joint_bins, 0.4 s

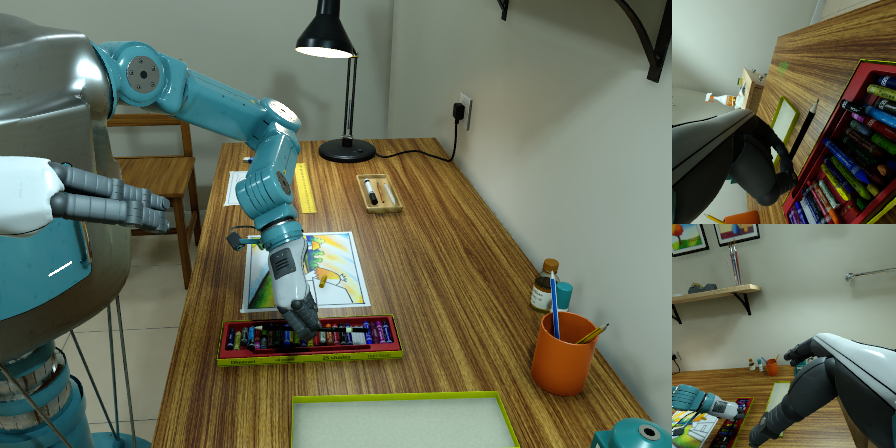R joints 74 37 -35 108 -86 66 -136, 487 -47 385, -30 74 -60, 86 49 17, 96, tips 15 -12 123, 21 106 124, 4 106 125. L joints 18 63 -33 133 26 -55 2, 448 271 55, 36 30 -88, -65 76 0, 0, tips 18 -36 106, 19 -53 108, 6 -44 65. Torso joints 240. Camera 896 -234 591, -56 69 -47, 77 63 1

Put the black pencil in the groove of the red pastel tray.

128 128 128 128 128 128 128 255 128 128 128 128 128 128 128 128 128 115 112 124 118 94 127 138 0 128 128 128 128 128 128 128 128 128 128
